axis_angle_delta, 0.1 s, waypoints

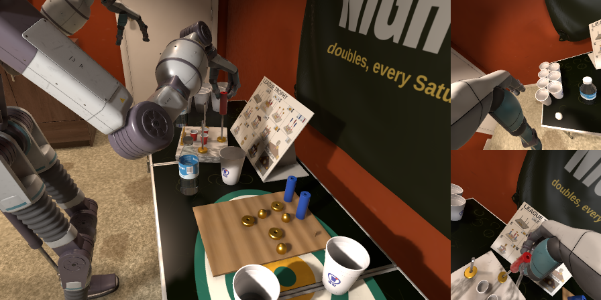R 638 167 243, 2 2 -100, 99 15 3, 20, tips 21 38 153, 34 78 154, 9 78 154. L 314 581 374, 2 2 -100, -87 -50 -3, 119, tips 21 14 152, 30 -130 154, 6 -130 154. Base. Camera 333 -846 624, 26 81 -52, 96 -28 5

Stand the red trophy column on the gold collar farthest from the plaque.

right position: 0.0 0.0 -4.5; rotation: -0.89 0.45 0.03 0.8; gripper: 0.5; thumb: 0.1 2.1 -0.6; index: -0.2 -1.0 -0.3; middle: -0.1 -1.0 -0.4
left position: 0.0 0.0 0.0; rotation: -0.59 -0.07 -0.81 0.4
base: 0.0 0.0 0.0
